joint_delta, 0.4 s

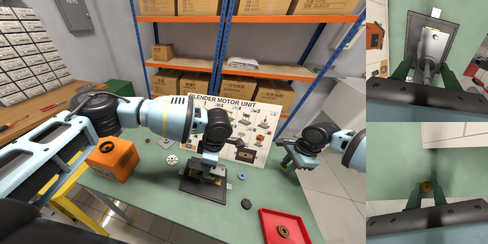R joints 115 51 -109 83 93 -71 -64, 556 -369 851, 1 0 -100, 100 8 1, 24. L joints 116 9 -98 93 91 -83 -12, 455 -24 917, 0 0 -100, -100 10 0, 64. Torso joints 428. Base. Head 12 40. Camera 186 17 1347, 75 15 -64, 20 -98 0

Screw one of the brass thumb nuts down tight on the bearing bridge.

R583501507600522430436476 L545504530505545465499500 T499 B500500500
